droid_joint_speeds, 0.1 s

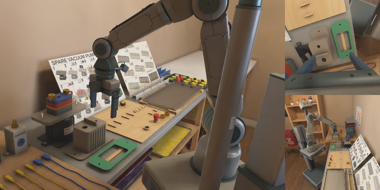R joints -68 11 -21 115 5 54 112, 334 312 171, 1 0 -100, -92 -39 -1, 98. Torso joints 448. Base. Camera -482 594 563, 82 -44 -35, -44 -89 9

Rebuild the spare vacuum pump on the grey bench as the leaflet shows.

[0.01, -0.14, 0.13, 0.64, 0.04, -0.48, -0.46, 0.10, 0.000, 0.000, 0.000, 0.00]
